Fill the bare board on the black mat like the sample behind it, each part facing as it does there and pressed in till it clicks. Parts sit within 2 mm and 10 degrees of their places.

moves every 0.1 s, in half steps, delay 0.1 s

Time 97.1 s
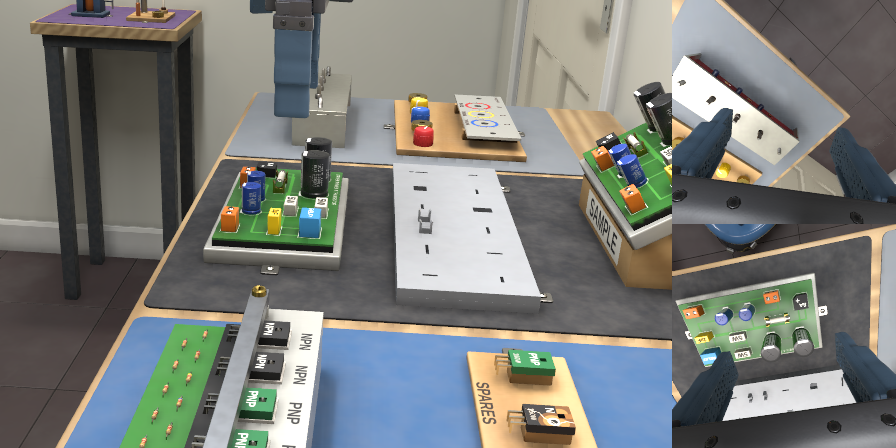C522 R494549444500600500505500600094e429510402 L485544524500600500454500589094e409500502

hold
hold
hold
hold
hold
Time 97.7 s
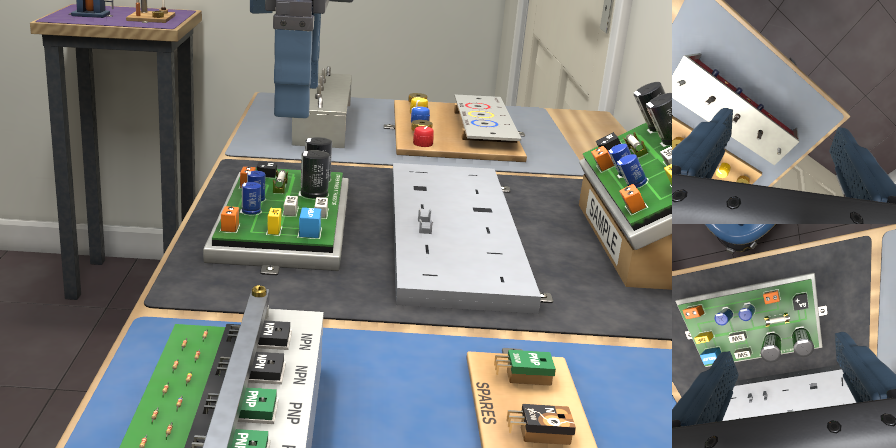C522 R494549444500600500505500600094e429510402 L485544524500600500454500589094e409500502

done
